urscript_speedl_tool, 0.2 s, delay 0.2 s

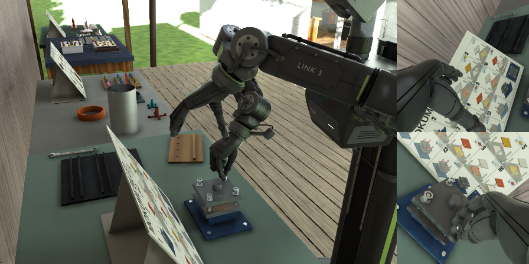R 70 518 835, 0 100 0, -88 0 -48, 0, tips 4 32 104, 22 46 105, 6 38 63, -8 35 56, -18 34 51. L 5 307 663, 0 100 0, 98 0 -20, 81, tips 13 10 103, 18 -89 104, 3 -90 105, -11 -90 102, -24 -88 86. Base. Camera 619, 0 42 91, 100 0 0

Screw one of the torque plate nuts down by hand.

speedl(in_tool([0.000, 0.000, 0.000, 0.00, 0.00, 0.00]), a=5) # right
rq_move(255) # right
set_thumb([0.006, -0.003, -0.003]) # right
set_index([-0.006, 0.004, 0.000]) # right
set_middle([0.000, 0.000, 0.000]) # right
set_ring([0.000, 0.000, 0.000]) # right
set_little([0.000, 0.000, 0.000]) # right
speedl(in_tool([0.000, 0.000, 0.000, 0.00, 0.00, 0.00]), a=5) # left
rq_move(0) # left
set_thumb([0.000, 0.000, 0.000]) # left
set_index([0.000, 0.000, 0.000]) # left
set_middle([0.000, 0.000, 0.000]) # left
set_ring([0.000, 0.000, 0.000]) # left
set_little([0.000, 0.000, 0.000]) # left
set_base([0.000, 0.000, 0.00])
